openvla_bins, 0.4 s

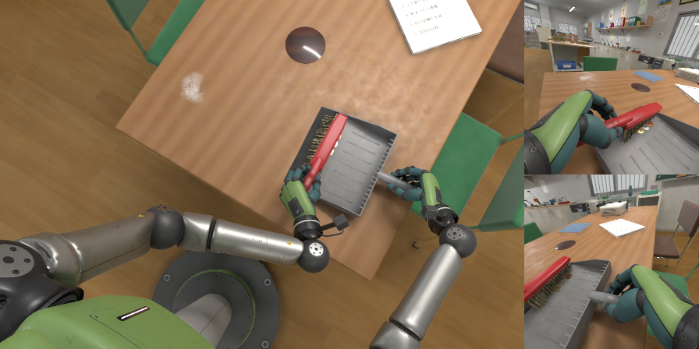R 337 15 1025, -60 -15 79, 44 -88 17, 15, tips 16 30 125, 20 60 126, 4 60 125, -12 53 122, -28 54 109. L 122 1 1011, 41 -50 77, 72 69 6, 15, tips 19 -31 124, 21 -63 125, 5 -59 124, -12 -47 116, -21 -34 96. Camera 1798, -1 -20 -98

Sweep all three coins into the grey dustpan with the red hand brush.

128 128 128 128 128 128 1 127 128 128 128 128 128 128 128 128 128 128 128 128 128 128 119 118 105 130 125 124 1 128 128 128 128 128 128 128 128 128 128 128 128 128 128 128
